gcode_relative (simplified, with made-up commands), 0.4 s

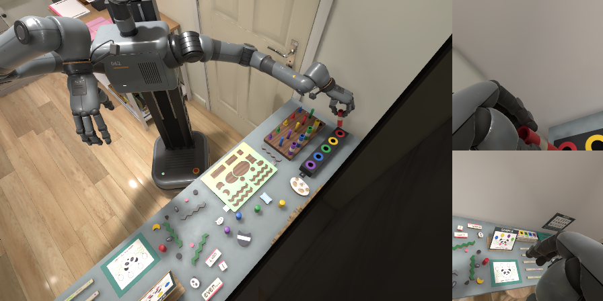R 498 2 461, 0 0 -100, 100 0 0, 96, tips 17 -13 122, 29 106 123, 6 107 125, -18 107 121. L 295 844 164, 13 26 -96, -45 -85 -29, 15, tips 16 -30 124, 25 -61 125, 6 -61 124, -13 -41 62. Base. Camera 935 311 967, -53 2 -85, 8 100 -3

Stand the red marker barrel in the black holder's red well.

T2 G91 G1 X13.7 Y7.8 Z-20.7 A2.7 B-1.2 C0.2 S0.0
